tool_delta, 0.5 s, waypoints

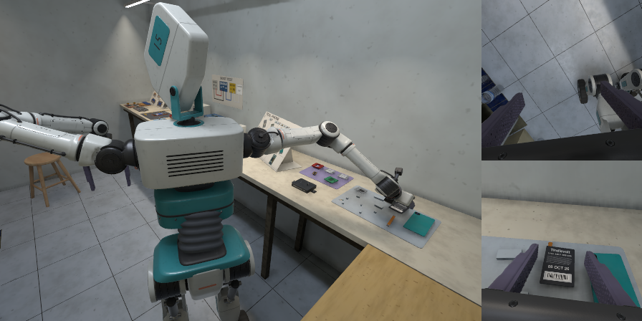R 744 594 875, 68 57 46, 55 0 -83, 78. L -546 531 862, 0 100 0, 95 0 31, 128. Base. Camera 1446, 1 42 91, 100 -2 0

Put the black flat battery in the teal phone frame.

R498498504500500500500 B500500500
